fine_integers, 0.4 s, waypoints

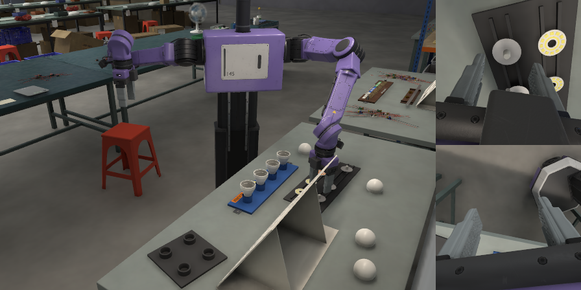R 310 -470 327, 0 0 -100, -97 24 0, 75. L 566 214 75, -1 0 -100, -91 -41 1, 60. Base. Camera 1653 -230 770, -90 7 -43, 8 100 -1
30983,-46999,32745,-19343,24729,-67,7467,56628,21440,7453,26390,-16970,-75,6039,0,0,0

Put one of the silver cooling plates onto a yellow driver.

30979,-46993,32744,-19345,24729,-62,7467,56830,21587,5982,26449,-17013,50,2339,-3,0,-4
